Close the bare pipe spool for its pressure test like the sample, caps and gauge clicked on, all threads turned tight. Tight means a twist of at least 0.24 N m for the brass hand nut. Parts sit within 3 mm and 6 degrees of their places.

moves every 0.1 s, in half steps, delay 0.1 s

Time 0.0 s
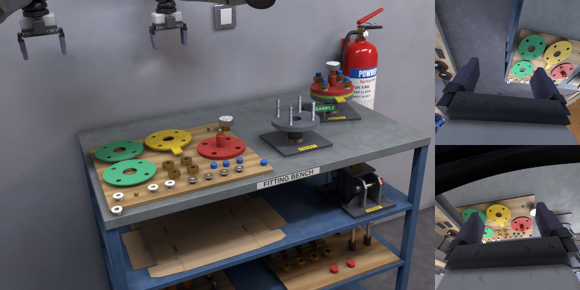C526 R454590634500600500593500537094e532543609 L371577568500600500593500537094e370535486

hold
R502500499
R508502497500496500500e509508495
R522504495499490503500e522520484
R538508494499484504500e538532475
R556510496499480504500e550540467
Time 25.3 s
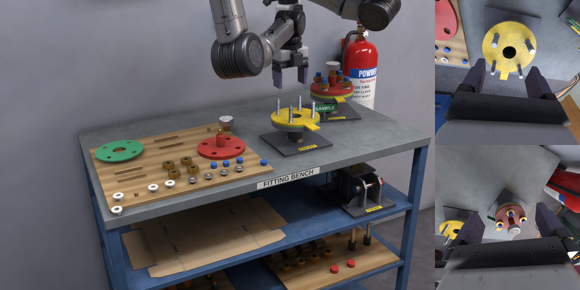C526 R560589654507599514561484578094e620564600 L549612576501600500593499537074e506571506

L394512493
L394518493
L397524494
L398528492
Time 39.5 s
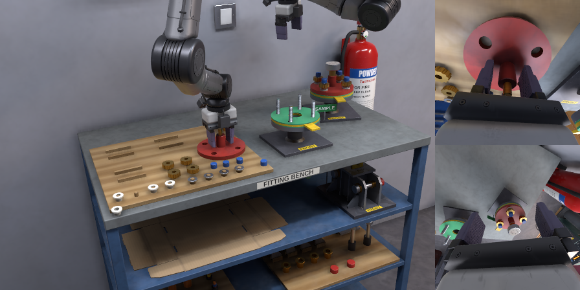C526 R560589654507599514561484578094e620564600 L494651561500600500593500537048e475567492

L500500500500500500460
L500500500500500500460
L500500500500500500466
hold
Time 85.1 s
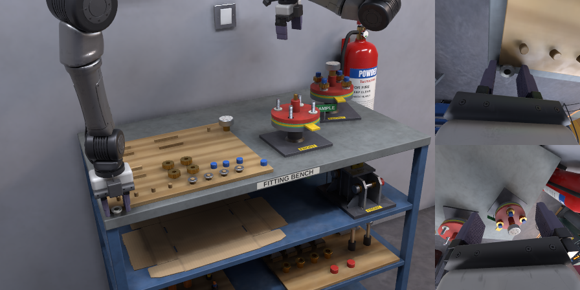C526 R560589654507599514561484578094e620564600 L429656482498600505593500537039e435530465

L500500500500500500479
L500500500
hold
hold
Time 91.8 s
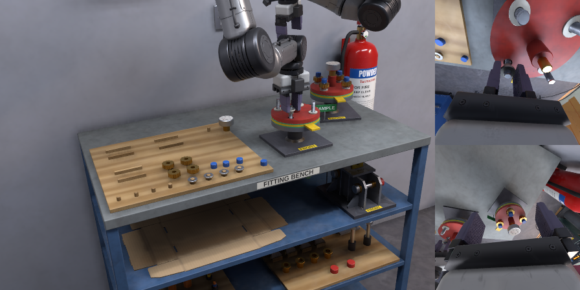C526 R560589654507599514561484578094e620564600 L548627561500600499593500537025e512566488

L500512500
L500512500
L500510500
L500510500
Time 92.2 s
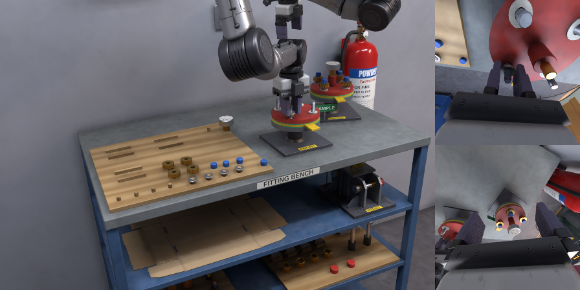C526 R560589654507599514561484578094e620564600 L548629561500600499593500537025e512566489

L500512500
L500512500
L500510500
L500508500
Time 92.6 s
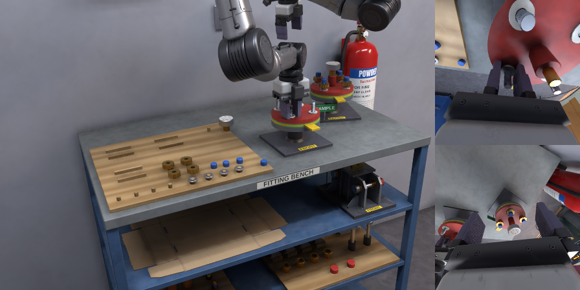C526 R560589654507599514561484578094e620564600 L548632561500600500593500537025e512566490

hold
hold
L500500500500500500511
hold
hold
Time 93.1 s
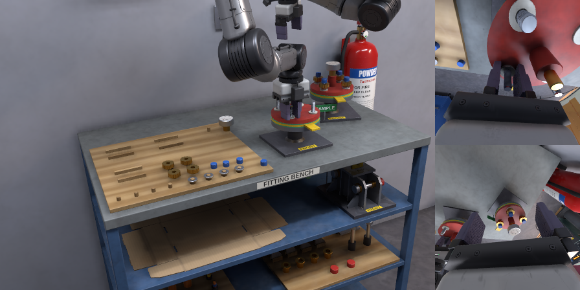C526 R560589654507599514561484578094e620564600 L548632561500600499593500537025e512566490

hold
hold
L500488500
L499470498
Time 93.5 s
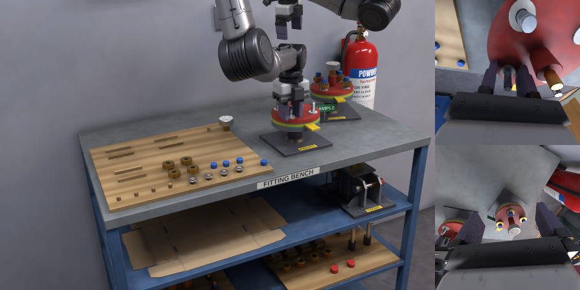C526 R560589654507599514561484578094e620564600 L547632561500600499593500537036e512566490

L494444496
L487422492500500500503
L470416480e480492465
L453426467
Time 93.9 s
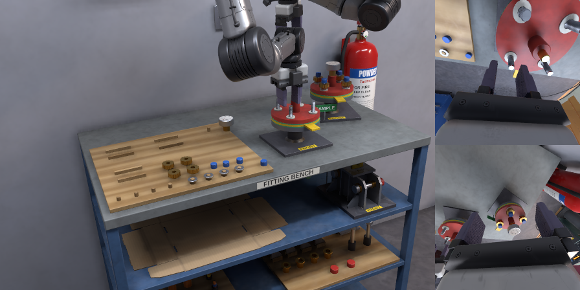C526 R560589654507599514561484578094e620564600 L545619559500600500593500537037e512565486

L434452454500500500500
L421478446
L416504444
L418522445
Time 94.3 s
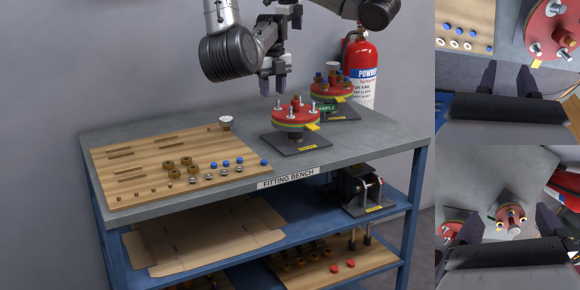C526 R560589654507599514561484578094e620564600 L531610549500600500593500537039e502562475

L421536446
L421542446e423468458
L424544447
L424546447
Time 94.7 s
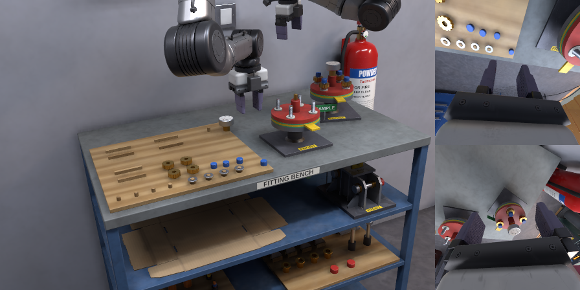C526 R560589654507599514561484578094e620564600 L513618537500600500593500537039e486555464

L426548449
L424550449
L427550451
L429550450
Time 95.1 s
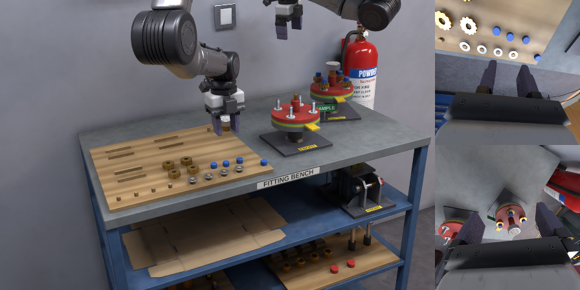C526 R560589654507599514561484578094e620564600 L497629526500600500593500537039e473548458

L429552452
L429556452
L435560456
L443560462
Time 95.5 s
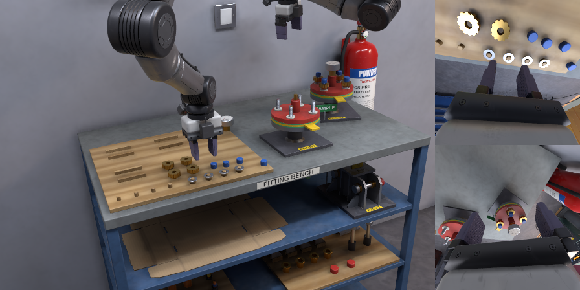C526 R560589654507599514561484578094e620564600 L481641515500600500593500537039e463542456

L462550475
L483538487
L496520495
L500506500
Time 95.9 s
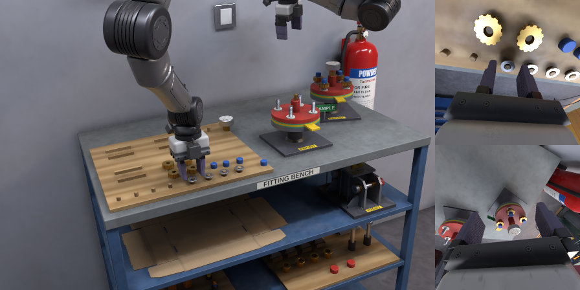C526 R560589654507599514561484578094e620564600 L474651511500600500593500537039e461543458

hold
hold
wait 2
L500506500
L500512500
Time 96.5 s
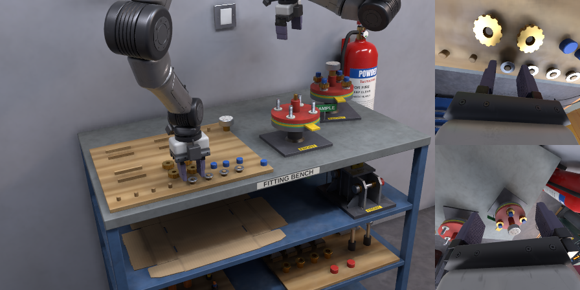C526 R560589654507599514561484578094e620564600 L474651511500600500593500537039e461544458

L500514500
L500512500
L500508500
hold
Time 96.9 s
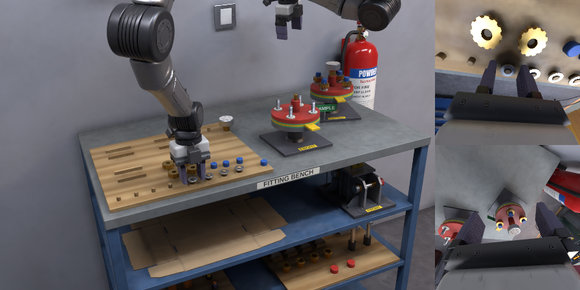C526 R560589654507599514561484578094e620564600 L474654511500600500593500537039e462545459

hold
L500500500500500500479
hold
hold
hold
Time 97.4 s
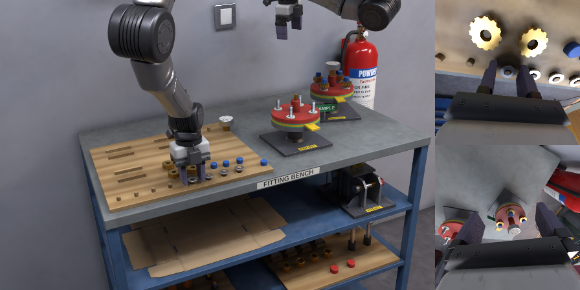C526 R560589654507599514561484578094e620564600 L474654511500600500593500537033e462545459

hold
hold
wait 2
L500484500
L503466503
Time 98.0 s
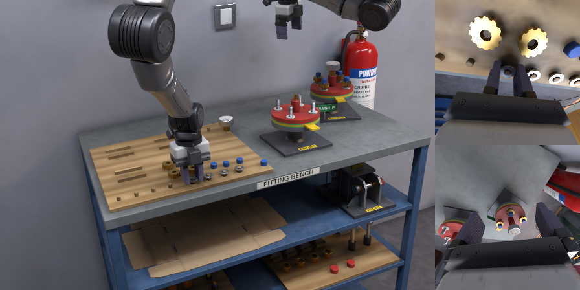C526 R560589654507599514561484578094e620564600 L474654511500600500593500537026e462545459

L515442514e484478484
L530428528
L547428541
L560438554
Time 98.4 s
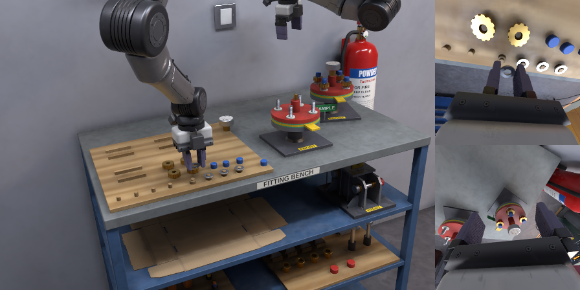C526 R560589654507599514561484578094e620564600 L478642514500600500593500537026e460541456

L569448561
L570454565
L575460566
L575466568
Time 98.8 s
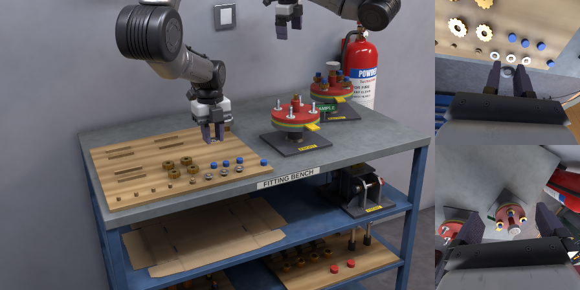C526 R560589654507599514561484578094e620564600 L492630526500600500593500537026e468546458

L575470568
L575472568
L576472570
L575472568
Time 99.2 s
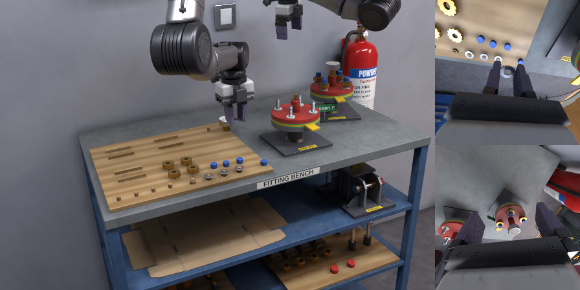C526 R560589654507599514561484578094e620564600 L508623541500600500593500537026e481557467

L575472568e561536562
L575474568e560532566
L576474570e563528570
L577476567
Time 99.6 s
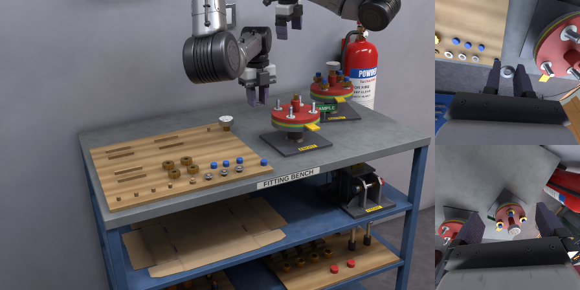C526 R560589654507599514561484578094e620564600 L525617556500600500593500537026e495565480

L577480567
L576484570
L578490569
L578500569
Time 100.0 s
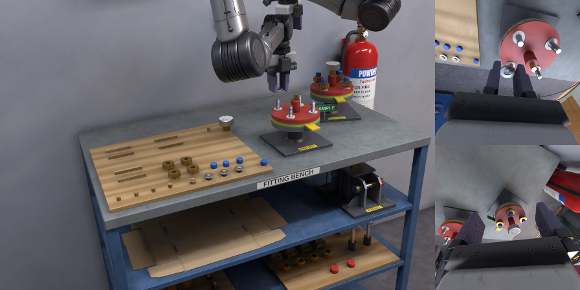C526 R560589654507599514561484578094e620564600 L541613571500600500593500537026e510568496

L570522563e542500575
L558540553e510504575
L533544531e494504551
L512536511
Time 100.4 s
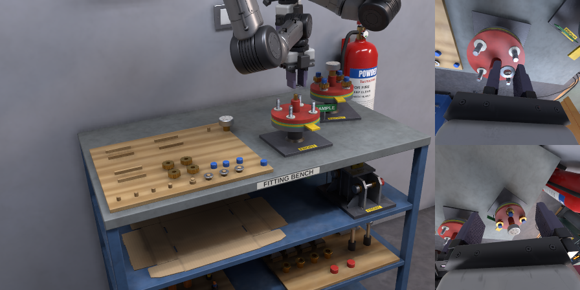C526 R560589654508599514561484578094e620564600 L557617584500600500593501537026e519569512

L502524499
L500512500
hold
L499502498
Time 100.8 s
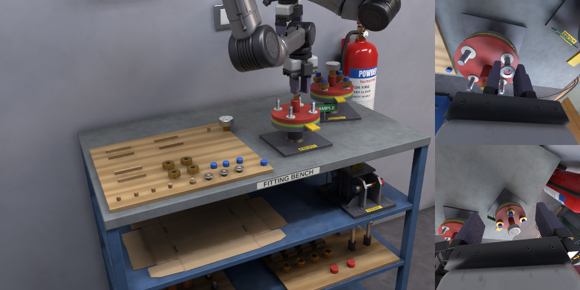C526 R560589654507599514561484578094e620564600 L558622586500600500593500537026e518569515

L499502498
hold
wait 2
L500502500
L500504500
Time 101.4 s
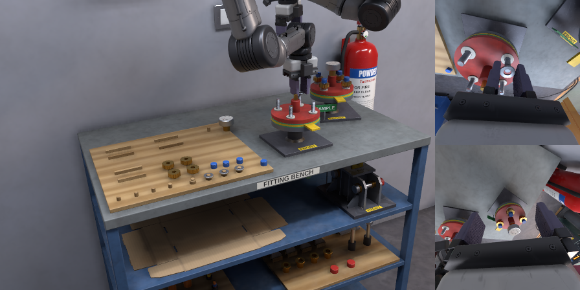C526 R560589654507599514561484578094e620564600 L558623586500600500593500537026e518569515

L500506500
L500508500
L500510500
L500510500
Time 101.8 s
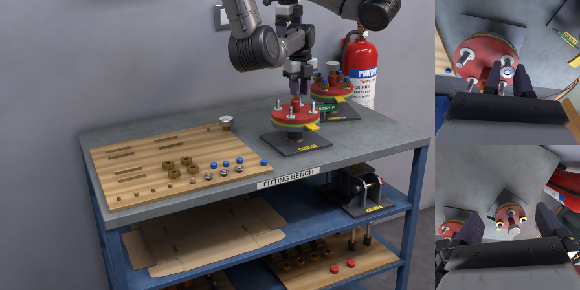C526 R560589654507599514561484578094e620564600 L558624586500600500593500537026e518569515

L500510500
L500510500
L500512500
L500512500e492502507
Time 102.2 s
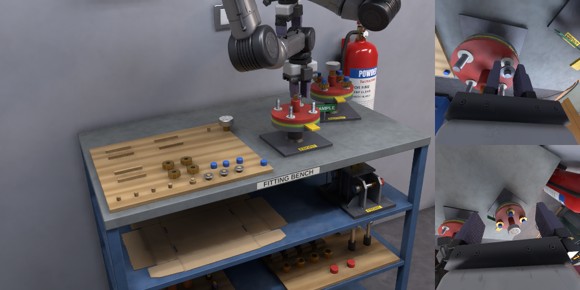C526 R560589654507599514561484578094e620564600 L558626586500600500593500537026e518569516

L500510500e488504508
L498510501e490502508
L500512500e492502507
L502512499e492502507
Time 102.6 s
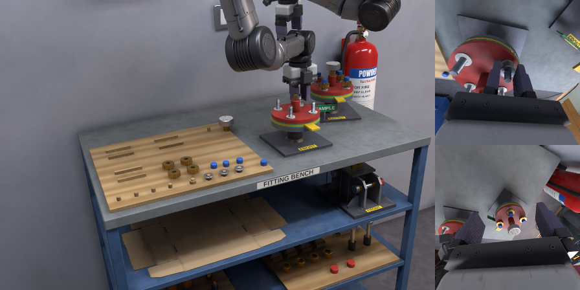C526 R560589654507599514561484578094e620564600 L558629586500600500593500537026e516569517

L500512500e494502506
L500510500e494502506
L500508500
hold
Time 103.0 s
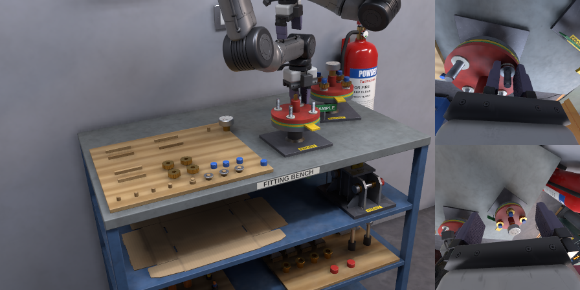C526 R560589654507599514561484578094e620564600 L559631586500600500593500537026e515570519

hold
L500502500500500500510
hold
hold
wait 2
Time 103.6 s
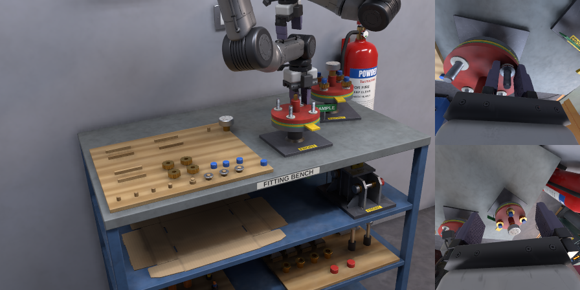C526 R560589654507599514561484578094e620564600 L559632586500600500593500537033e515570519

hold
L500494500
L500480500
L497462499
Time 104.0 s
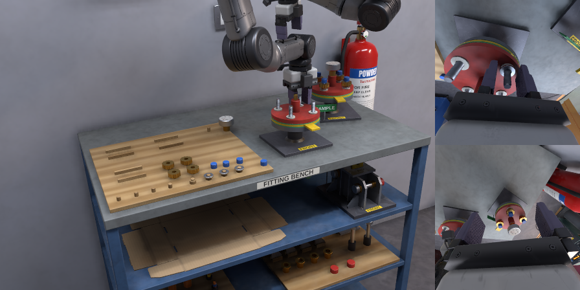C526 R560589654507599514561484578094e620564600 L558631586500600500593500537036e515570519

L494434494500500500503
L486416484
L471420463
L456444445e463504445
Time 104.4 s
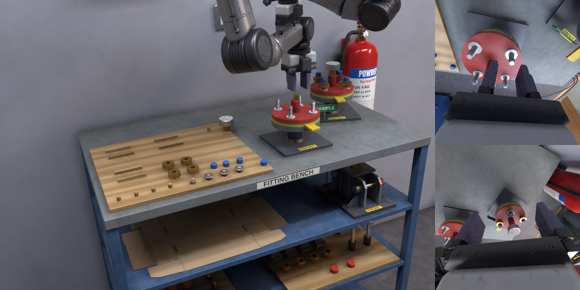C526 R560589654507599514561484578094e620564600 L556616584501600500593499537036e514570515

L443484430
L437518424
L436538422
L439546425
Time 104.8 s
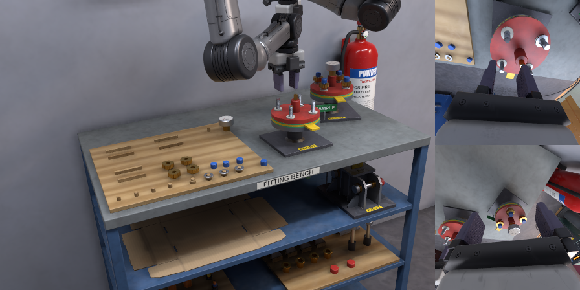C526 R560589654507599514561484578094e620564600 L544614569500600500593500537039e504570500

L438548428
L438548428
L440548427e434476442
L439548425
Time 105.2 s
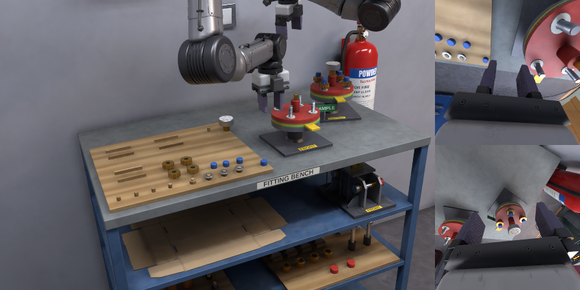C526 R560589654507599514561484578094e620564600 L530624553500600500593500537039e491566485

L440546427
L442546428
L441550429
L441554431
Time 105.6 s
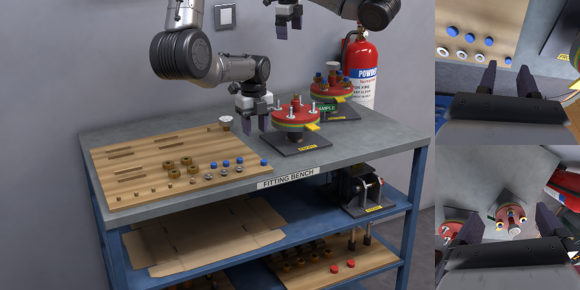C526 R560589654507599514561484578094e620564600 L517635537500600500593500537039e478560473

L448560437
L460560450
L476550472
L490534489
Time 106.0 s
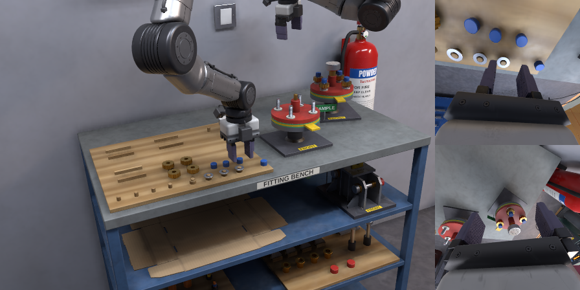C526 R560589654507599514561484578094e620564600 L507648524500600500593500537039e471555468

L497516499
hold
hold
hold
L500506500
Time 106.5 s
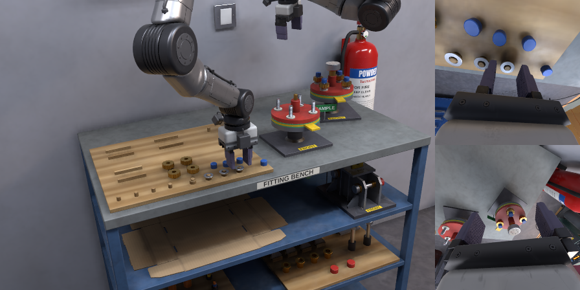C526 R560589654507599514561484578094e620564600 L506651524500600500593500537039e471556469

L499514498e497504509
L500516500
L500512500
L502506499
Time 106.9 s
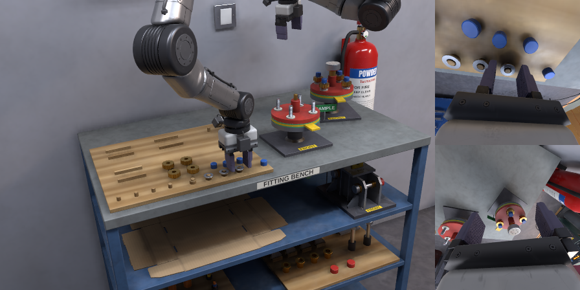C526 R560589654507599514561484578094e620564600 L506653524500600500593500537039e471556470

hold
hold
L500500500500500500479
hold
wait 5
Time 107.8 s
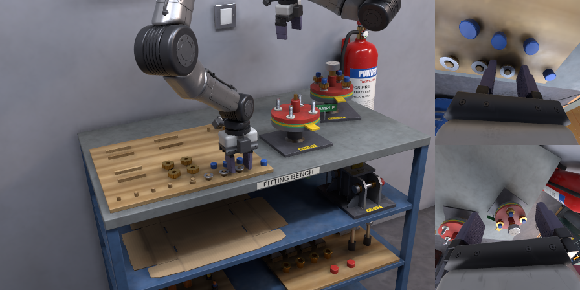C526 R560589654507599514561484578094e620564600 L506654524500600500593500537039e471557470

hold
hold
hold
hold
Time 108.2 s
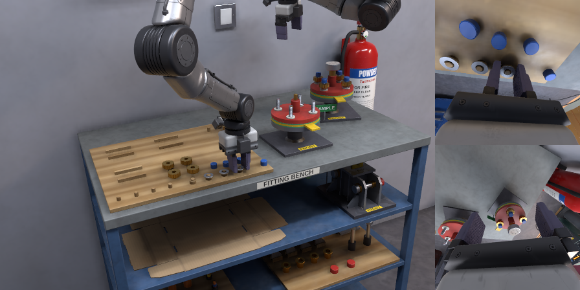C526 R560589654507599514561484578094e620564600 L506654524500600500593500537026e471557470

hold
L501484504
L505466509
L518450530
L533440554
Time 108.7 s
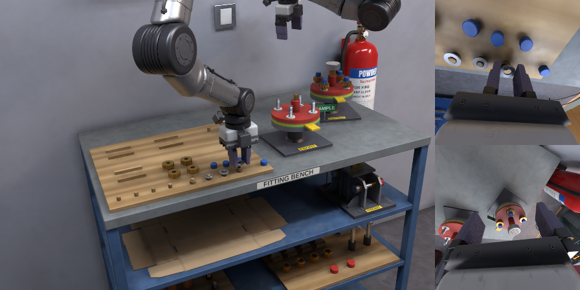C526 R560589654507599514561484578094e620564600 L507649525500600500593500537026e471556469

L545438573
L550442580
L551444582
L551448582e539532554
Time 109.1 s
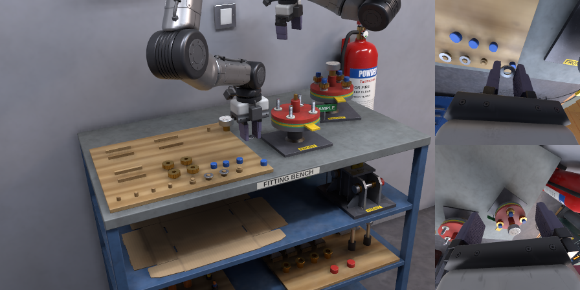C526 R560589654507599514561484578094e620564600 L517636541500600500593500537026e476560474

L551450582
L551452584
L551454584
L552458586
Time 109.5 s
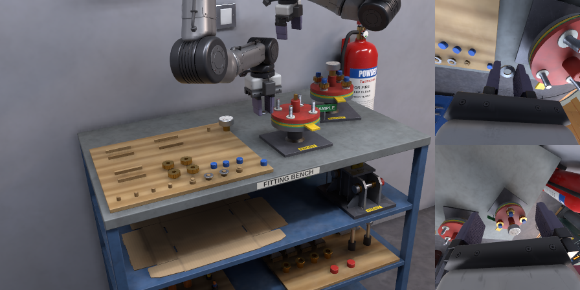C526 R560589654507599514561484578094e620564600 L528625559500600500593500537026e486567487

L552468586
L550482580
L535502554
L517518526
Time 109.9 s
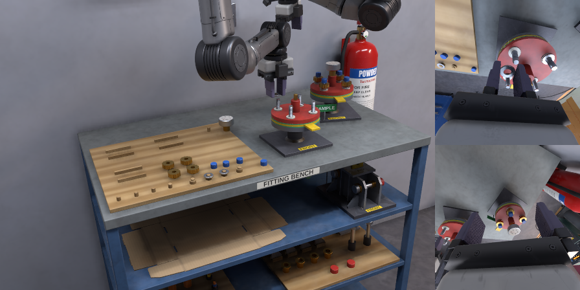C526 R560589654508599515561484578094e620564600 L539619577500600500593500537026e499571504

L504520507
L501512502
hold
L500502500
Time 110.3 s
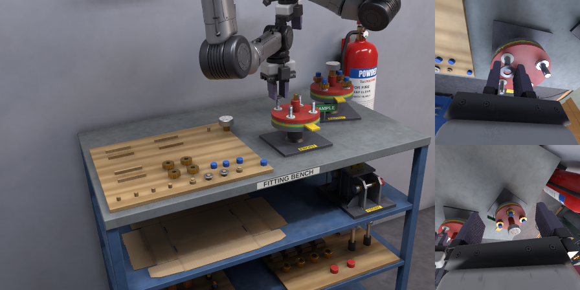C526 R560589654507599514561484578094e620564600 L540622579500600500593500537026e501571507

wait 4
L500502500
L500504500
L500506500
L500510500
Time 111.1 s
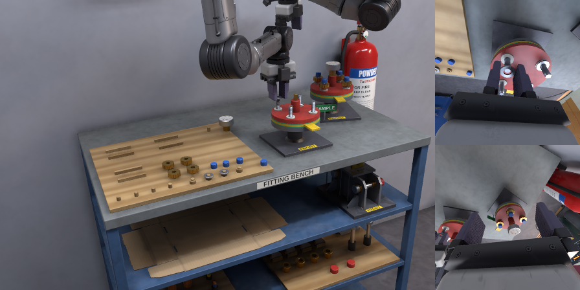C526 R560589654507599514561484578094e620564600 L540623579500600500593500537026e501571507

L500512500
L500510500
L500510500
L500512500
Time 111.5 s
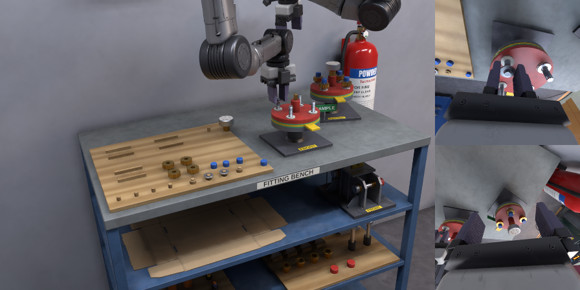C526 R560589654507599514561484578094e620564600 L540625579500600500593500537026e501571508

L500512500
L500510500
L500510500
L500512500
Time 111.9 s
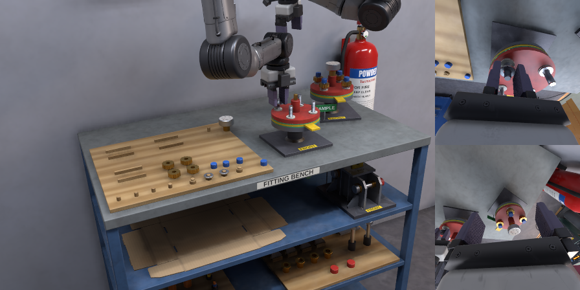C526 R560589654507599514561484578094e620564600 L540628579500600500593500537026e501571508

L500512500e494502506
L500510500
L498510501
L500510500
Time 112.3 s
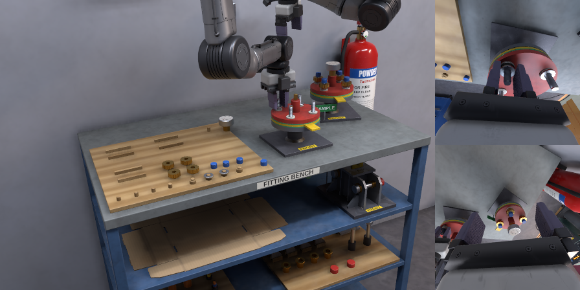C526 R560589654507599514561484578094e620564600 L540630579500600500593500537026e500571509

L500506500
hold
hold
L500500500500500500510
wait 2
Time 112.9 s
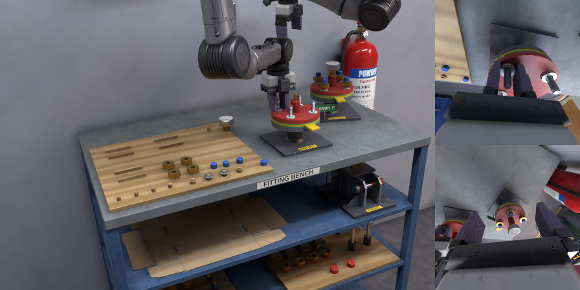C526 R560589654507599514561484578094e620564600 L540632579500600500593500537026e500571509

hold
hold
hold
L500496500
L499480498
